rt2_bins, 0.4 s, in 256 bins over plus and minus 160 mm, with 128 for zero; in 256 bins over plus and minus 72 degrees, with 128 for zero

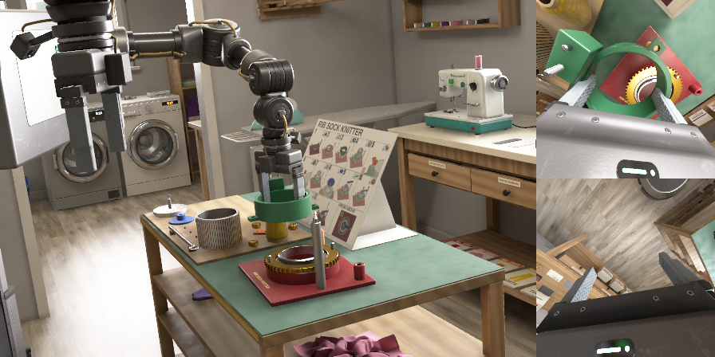R 397 -494 426, 0 0 -100, 0 100 0, 110. L 541 257 151, 0 0 -100, 75 -66 0, 99. Base. Camera 676 -1294 557, -10 97 -22, 99 8 -10

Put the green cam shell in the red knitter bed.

0 128 128 128 128 128 128 0 153 66 110 128 128 126 0 128 128 128
